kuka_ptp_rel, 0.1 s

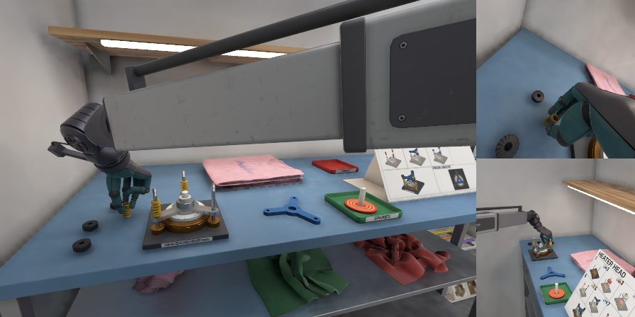R joints -53 81 273 -34 -68 82, 602 595 32, -1 8 -100, 95 -31 -3, 12, tips 15 33 122, 24 60 122, 6 60 123, -8 29 69, -17 31 62. Torso joints 715. Base. Camera 68 422 291, 95 -18 -26, -18 -98 2

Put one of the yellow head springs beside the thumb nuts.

PTP_REL {A1 0.02, A2 -0.01, A3 -0.4, A4 0.05, A5 0.15, A6 -0.24}
GRIP(12.5)
SET_thumb({thumb_x 0.0, thumb_y -1.5, thumb_z 0.5})
SET_middle({middle_x 0.0, middle_y 1.5, middle_z 0.5})
